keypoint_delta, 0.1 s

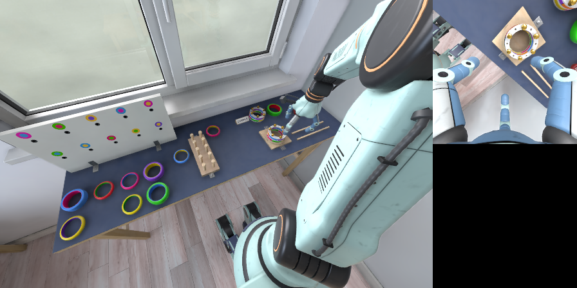R 338 479 417, -1 100 0, 78 1 63, 99, tips 0 -57 146, 50 29 146, -50 29 146. Base. Camera 640, 0 83 56, 100 0 0

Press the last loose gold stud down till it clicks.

R507494496496500496503500501t500499500i500500500m500500500 B500500500
